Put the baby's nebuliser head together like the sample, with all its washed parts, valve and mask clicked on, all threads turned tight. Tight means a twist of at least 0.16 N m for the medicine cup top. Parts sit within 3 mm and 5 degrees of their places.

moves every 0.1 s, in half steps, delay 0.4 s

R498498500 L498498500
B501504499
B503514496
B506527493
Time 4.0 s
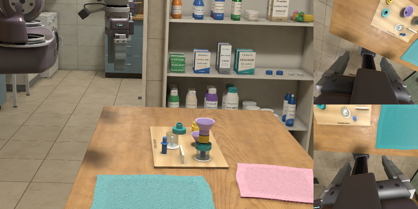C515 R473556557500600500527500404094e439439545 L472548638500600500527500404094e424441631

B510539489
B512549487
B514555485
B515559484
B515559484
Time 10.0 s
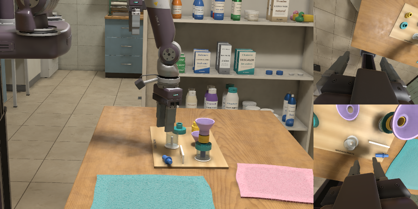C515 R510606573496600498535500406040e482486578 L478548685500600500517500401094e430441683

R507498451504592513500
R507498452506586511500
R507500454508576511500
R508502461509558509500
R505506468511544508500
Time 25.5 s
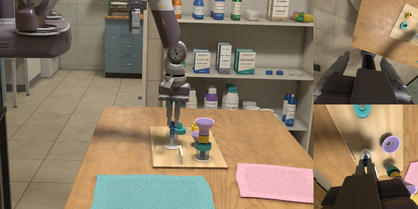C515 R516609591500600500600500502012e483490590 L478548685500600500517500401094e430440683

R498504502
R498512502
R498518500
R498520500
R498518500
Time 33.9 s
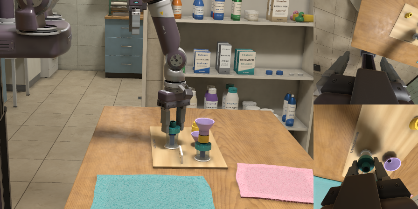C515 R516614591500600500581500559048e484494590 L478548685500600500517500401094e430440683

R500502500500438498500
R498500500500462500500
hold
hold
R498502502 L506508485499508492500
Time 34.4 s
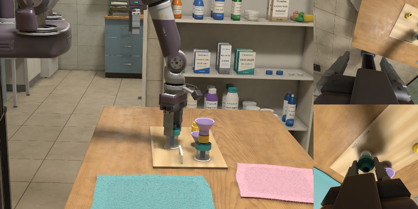C515 R516616590500600500538500592048e484496590 L478548685500600500517500401094e430440683

R498506502500500500500 L515520466501516482500
R498506500 L524528449500522474500
R498506500500504500500 L531534438499526467500
R496506499500524500500 L532538430497526463500
R496506499500550500500 L535536428495526463500
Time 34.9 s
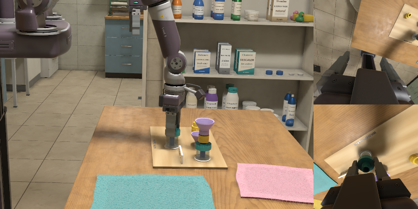C515 R516616591500600500528500596048e485497590 L480550683505600500513499401094e430441682

R496506499500578500500 L535536428495526463500
R496506499500598500500 L533536428495526463500
R496506499500606500500 L531534424493524463500
R496506499500608500500 L531530426493524463500
R496506499500608500500 L522524443494518469500
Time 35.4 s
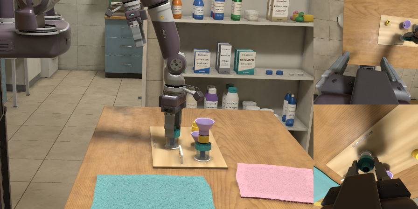C515 R516617591500600500552500586048e485497590 L489559665534594494489498401094e436446674

R496506499500606500500 L514516462493512477500
R496506499498606500500 L505506480496506487500
R496506501498610500500 L501500494
R496506501500610500500
R498506502500608500500
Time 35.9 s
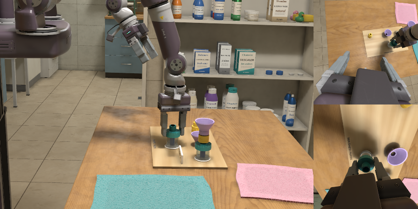C515 R516617591500600500600500505048e485497590 L497568648558579481469500405094e444457665

R498506500500606500500
R498506500498608500500
R498506500498608500500
R498506502500608500500
R496506499500608498500
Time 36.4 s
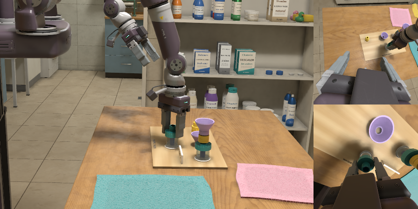C515 R516617591500600500557500418048e485498590 L498569646561577479468500405094e445458664

R496506499500608500500
R498506500500608500500
R498506500498608500500
R496506499498608500500
R496506499500608500500
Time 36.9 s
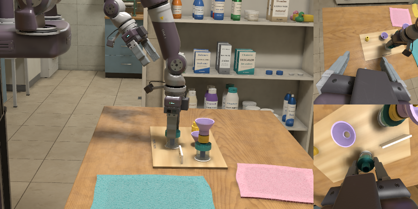C515 R516617591501600500462501408048e484498590 L498569646561577479468500405094e445458664

R496506499500608500500
R496506499500608500500
R496506499500608500500
R496506499500608500500
R496506499500608500500
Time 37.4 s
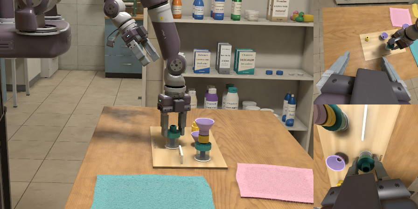C515 R516617591501600500401501483048e484498590 L498569646561577479468500405094e445458664

R496506499500604500500
R496506499500588500500
R496506499500566500500
R496506499500538500500
hold
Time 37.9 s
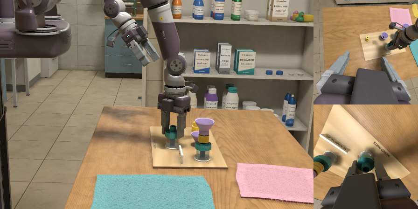C515 R516617590501600500433500574048e484498590 L498569646561577479468500405094e445458664

hold
R496484499
R496460499500496500500
R498436502500476500500
R496426501500450502500
